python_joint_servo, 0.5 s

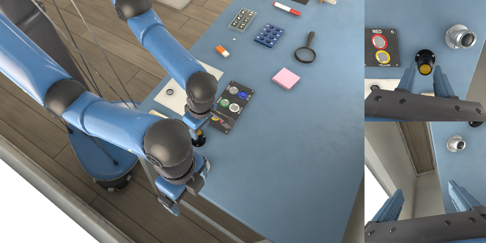R joints 8 44 75 0 -109 4, 685 -299 198, 16 -2 -99, 21 98 1, 94. L joints -29 49 41 0 -90 -168, 619 -82 69, 0 0 -100, -29 -96 0, 37. Torso joints 734. Camera 749 -426 767, -24 44 -87, 90 44 -3
right.servo_j([0.136, 0.760, 1.303, -0.001, -1.900, 0.074])
right.gripper.move(0.094)
left.servo_j([-0.504, 0.855, 0.720, 0.004, -1.576, -2.937])
left.gripper.move(0.037)
torso.move(0.734)

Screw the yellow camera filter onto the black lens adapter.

right.servo_j([0.136, 0.759, 1.304, -0.001, -1.900, 0.074])
left.servo_j([-0.504, 0.846, 0.775, 0.004, -1.623, -2.936])
left.gripper.move(0.077)
